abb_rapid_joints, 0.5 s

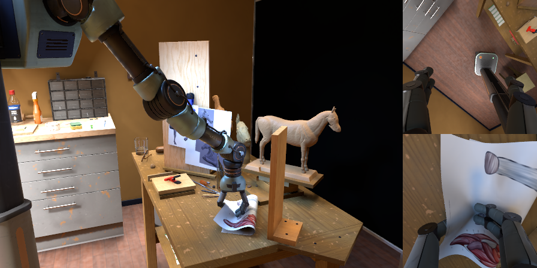R joints 17 27 34 30 -56 36, 401 -510 794, 1 -2 -100, 46 -89 2, 11, tips 0 -13 142, 12 16 144, -12 14 144. L joints 14 125 138 -55 75 -51, 314 328 1376, 0 0 -100, 0 -100 0, 126, tips 0 75 145, 12 -74 147, -12 -74 147. Torso joints 939. Camera -561 -846 1353, 87 42 -25, 43 -90 -1
T_ROB_R: MoveAbsJ [17.0,26.6,33.6,30.0,-55.5,36.5], vmax, fine, tool0;
T_ROB_R: g_MoveTo 10.9;
T_ROB_R: Set_thumb [0.0,-13.4,141.8];
T_ROB_R: Set_index [11.5,15.7,144.0];
T_ROB_R: Set_middle [-11.5,13.5,143.7];
T_ROB_L: MoveAbsJ [13.6,125.1,137.5,-55.2,75.4,-51.4], vmax, fine, tool0;
T_ROB_L: g_MoveTo 126.1;
T_ROB_L: Set_thumb [0.0,75.2,145.4];
T_ROB_L: Set_index [11.5,-74.1,146.5];
T_ROB_L: Set_middle [-11.5,-74.1,146.5];
Set_torso [938.9];

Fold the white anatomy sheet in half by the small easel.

T_ROB_R: MoveAbsJ [15.3,26.5,35.8,30.1,-55.9,37.3], vmax, fine, tool0;
T_ROB_R: g_MoveTo 14.6;
T_ROB_R: Set_thumb [0.0,-16.0,144.5];
T_ROB_R: Set_index [11.5,16.9,145.9];
T_ROB_R: Set_middle [-11.5,14.9,145.3];
T_ROB_L: MoveAbsJ [13.5,125.8,137.5,-54.8,74.9,-51.7], vmax, fine, tool0;
